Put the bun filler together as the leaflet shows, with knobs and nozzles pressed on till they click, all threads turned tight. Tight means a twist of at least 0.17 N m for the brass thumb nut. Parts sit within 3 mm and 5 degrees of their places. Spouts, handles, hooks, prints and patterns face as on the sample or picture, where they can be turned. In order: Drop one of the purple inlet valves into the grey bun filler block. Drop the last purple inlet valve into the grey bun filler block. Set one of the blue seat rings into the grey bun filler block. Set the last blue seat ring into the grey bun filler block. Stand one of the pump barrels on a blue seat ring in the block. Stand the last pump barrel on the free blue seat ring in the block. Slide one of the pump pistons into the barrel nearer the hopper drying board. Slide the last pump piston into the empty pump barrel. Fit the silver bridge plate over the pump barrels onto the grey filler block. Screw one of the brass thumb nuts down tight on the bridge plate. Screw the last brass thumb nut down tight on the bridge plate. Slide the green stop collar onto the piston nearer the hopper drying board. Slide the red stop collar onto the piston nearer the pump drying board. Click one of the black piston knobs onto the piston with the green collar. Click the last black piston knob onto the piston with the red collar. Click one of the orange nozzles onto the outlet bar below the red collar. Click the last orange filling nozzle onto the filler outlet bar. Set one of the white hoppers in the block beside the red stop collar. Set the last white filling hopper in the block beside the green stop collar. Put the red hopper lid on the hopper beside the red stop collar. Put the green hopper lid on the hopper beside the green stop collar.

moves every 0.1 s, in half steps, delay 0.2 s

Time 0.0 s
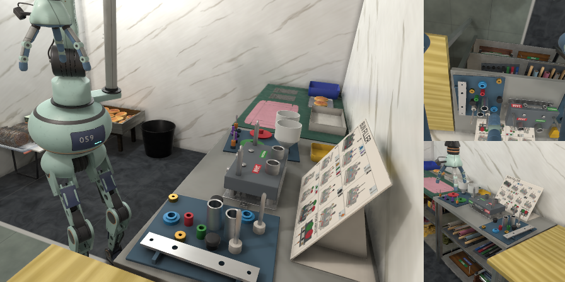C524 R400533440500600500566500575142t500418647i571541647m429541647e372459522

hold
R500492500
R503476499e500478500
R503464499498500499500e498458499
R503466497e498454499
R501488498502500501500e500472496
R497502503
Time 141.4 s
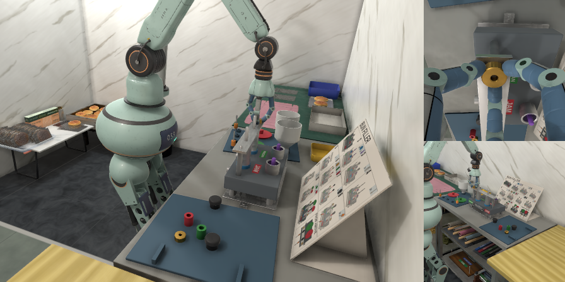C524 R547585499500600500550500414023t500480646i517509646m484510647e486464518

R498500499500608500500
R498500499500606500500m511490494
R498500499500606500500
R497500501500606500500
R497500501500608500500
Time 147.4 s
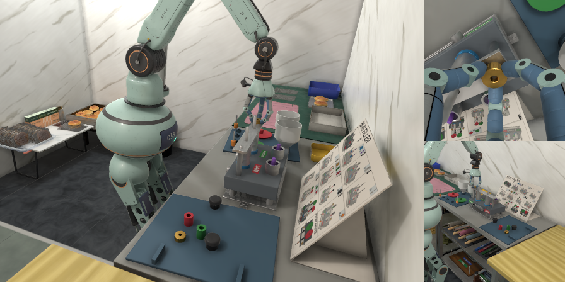C524 R547586499500600499600500497021t500482646i516509646m484511646e486464518

R499498497502606501500t500519490i473488483m524482483
R497498497500606500500
R497498497500606500500
R496498499500606500500
R496498499500608500500i472490482m523481483
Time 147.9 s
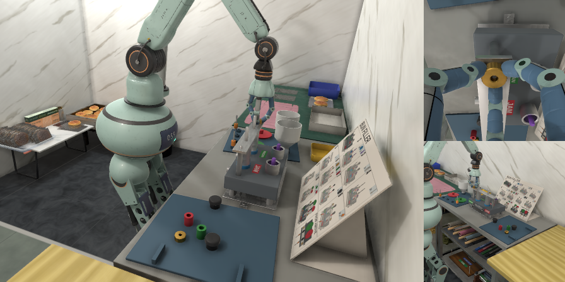C524 R547586499500600500551500414021t500482646i516508646m485511646e486464518

R498498499502610501500i471492482m521479483
R498498499502608501500i469495482m518478484
R500500500500490500500i467497482m517477484
hold
hold
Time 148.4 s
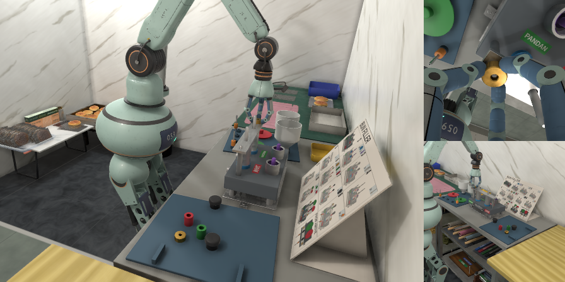C524 R547586499500600500487500401021t500481646i517507646m486511646e486464518

hold
hold
R496500500500520500500
R496500500500534500500
R496500500500526500500
hold
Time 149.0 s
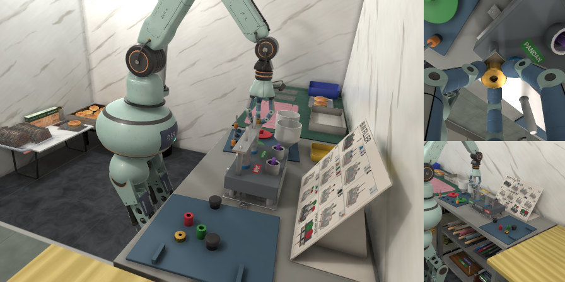C524 R547586499500600500487500401021t500482646i516508646m484511646e486464518

hold
R497498501t500515493i477492487m518486489
R497496501t500505498i491499497m506494497
R496494500t500499500i501500500m499501500
R497490501t500497500i503501500m497501500
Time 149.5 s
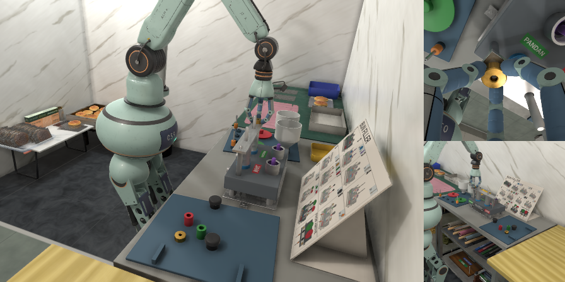C524 R547586499500600500480500402021t500481646i517507646m485511646e486464518

R498478499t500496499i503502499m496502499
R497464497t500492500i505505499m492503500
R487452478t500494500i505506500m494502500
R476442455500496500500t500496501m495501501
R464440435500488500500i501502501
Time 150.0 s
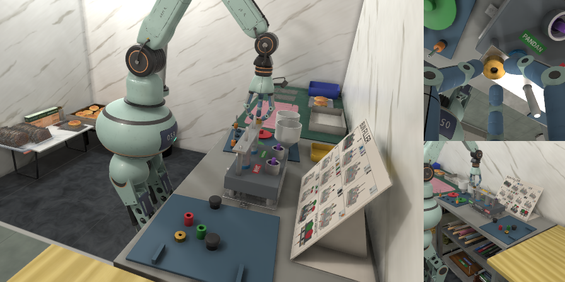C524 R546580498500600500480500402034t500474646i522510646m479514646e481461519

R458444424499480502500
R456458417499472502500
R453470414499466502500
R453488414499464502500
R453502414500464500500
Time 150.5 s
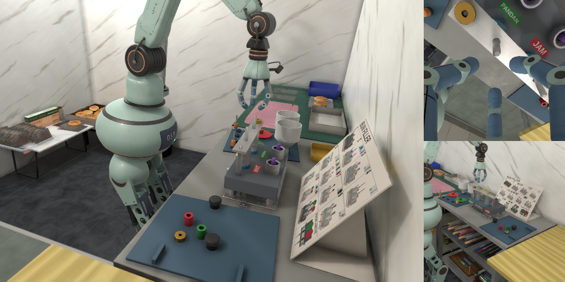C524 R535566479500600500497500400040t500472647i524514647m476515646e471457515

R453516414500462500500
R454526417497462501500
R456532417497462501500
R456532417497462501500
R455532419498464499500
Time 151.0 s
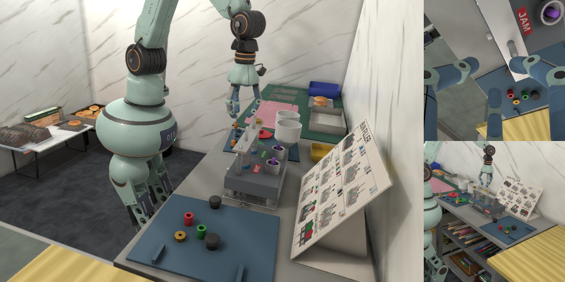C524 R522569455500600501532501405040t500472647i524514647m476515646e471459505

R455532421498464499500
R455532419497462501500
R455534419499462502500
R457536420500462500500
R457538420498462499500
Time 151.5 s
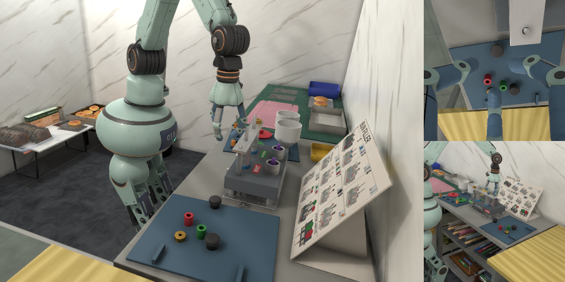C524 R510577433500600500563500423040t500472647i524514647m476515646e471466491

R458544424497464501500
R459552427497464501500
R463560433498462499500
R467566439498462499500
R467574441498466499500
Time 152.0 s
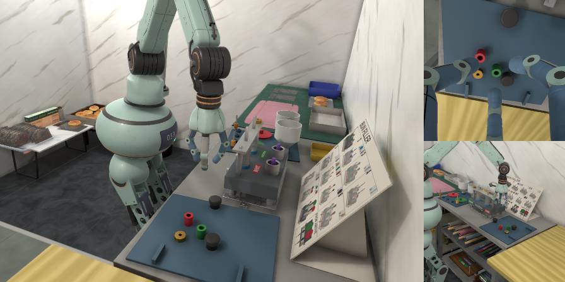C524 R498590412500600500586500450040t500472647i524514647m476515646e470477474

R469578441498468499500
R470580444497476501500
R469578446499482502500
R476560457
R483542470498498499500
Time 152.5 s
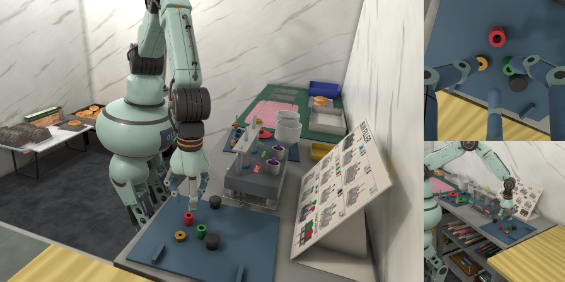C524 R489611396500600500597500476040t500472647i524514647m476515646e469495458

R492522486
hold
R500500500
hold
R500502500
